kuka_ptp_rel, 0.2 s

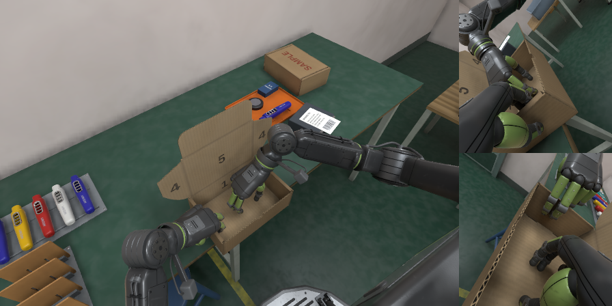R joints 44 19 -54 92 69 -75 -39, 425 22 768, 0 0 -100, -3 100 0, 45, tips 15 17 124, 23 77 125, 6 77 125, -10 40 64, -21 40 58. L joints 9 34 -8 119 71 -82 -55, 387 167 800, 22 -11 -97, -12 98 -14, 4, tips 15 -48 123, 24 -67 124, 6 -67 124, -10 -43 54, -22 -42 51. Torso joints 357. Base. Camera 117 237 1445, 56 -30 -77, -50 -87 -3

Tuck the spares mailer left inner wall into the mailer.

R: GRIP(48.5)
L: PTP_REL {A1 6.91, A2 -0.45, A3 -5.53, A4 -3.38, A5 -1.01, A6 -6.65, A7 5.61}
L: GRIP(0.6)
L: SET_thumb({thumb_x -1.5, thumb_y 8.6, thumb_z 4.5})
L: SET_index({index_x 0.0, index_y -4.0, index_z 1.1})
L: SET_middle({middle_x 0.0, middle_y -4.7, middle_z 1.0})
